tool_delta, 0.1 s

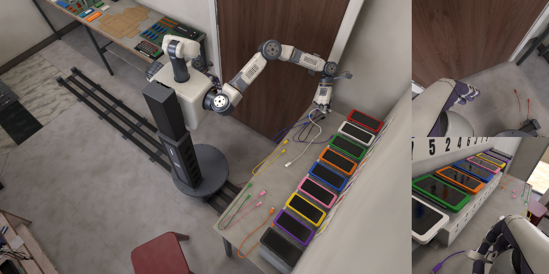R 529 1148 864, 29 93 -21, -54 -2 -84, 2, tips 18 34 106, 19 57 108, 7 45 65, -10 42 57, -22 41 52. L -78 1320 1238, 6 74 -67, -68 -46 -57, 96, tips 15 12 123, 21 -106 124, 4 -106 125, -13 -107 122, -28 -104 102. Base. Camera 2104, -9 84 54, 99 10 0

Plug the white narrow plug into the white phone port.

R499518511493500518498t500502499i501496497m500500500r500500500l500500500 L500500500 B500500500
